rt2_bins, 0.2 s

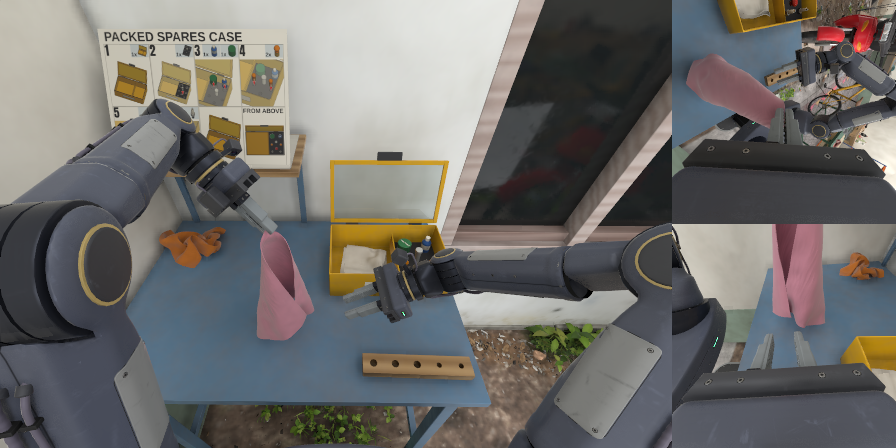R 400 -31 156, -8 89 -45, 100 8 -1, 29. L 439 124 351, -22 -65 -73, -23 -69 68, 2. Base. Head 0 41. Camera 57 0 697, 75 0 -66, 0 -100 0

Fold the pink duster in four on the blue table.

0 130 122 117 125 128 117 188 130 127 115 128 128 128 254 128 128 128 128 128
